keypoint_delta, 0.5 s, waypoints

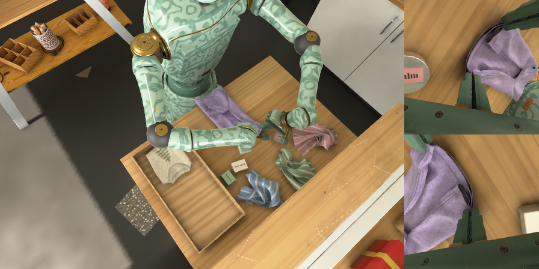R 158 983 324, 6 98 20, 27 17 -95, 3. L 263 968 391, -49 86 17, -76 -51 40, 3. Base. Camera 1011, -1 94 34, 100 1 0

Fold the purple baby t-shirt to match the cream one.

R473463514518497505516496514 L475469532522518474516509475 B500500500
